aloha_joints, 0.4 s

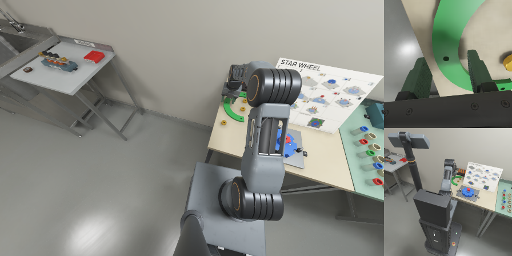R joints -9 43 84 0 54 13, 585 80 36, 0 0 -100, -7 -100 0, 54. Torso joints 478. Base. Head 12 60. Camera 5 180 638, 49 10 -87, 21 -98 0
[-0.149, 0.752, 1.459, 0.006, 0.934, 0.219, 0.57, 0.478, 0.000, 0.000, 0.000, 0.210, 1.049]

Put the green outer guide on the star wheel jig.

[-0.151, 0.778, 1.463, 0.006, 0.903, 0.220, 0.57, 0.478, 0.000, 0.000, 0.000, 0.209, 1.048]
